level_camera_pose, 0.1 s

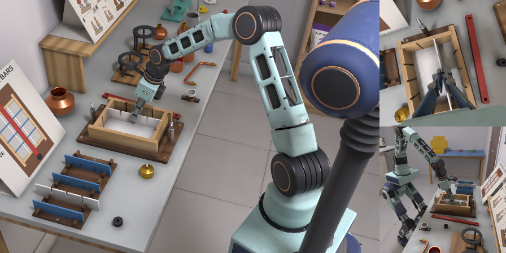R -131 979 1141, -34 94 9, 27 1 96, 3. Base. Camera 1807, 4 67 74, 100 -6 0
R467745535466594509527501596003 B500500500

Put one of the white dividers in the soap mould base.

R467745535466594509527501596000
